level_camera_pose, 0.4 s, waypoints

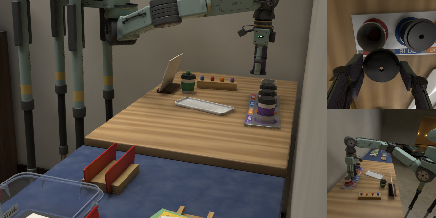R 353 324 1536, -1 100 1, -29 0 -96, 58. Base. Camera 445, 1 30 95, 100 -3 0
R588581634499600501471500404058 B500500500

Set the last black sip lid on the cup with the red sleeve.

R599586635500600500471500404056
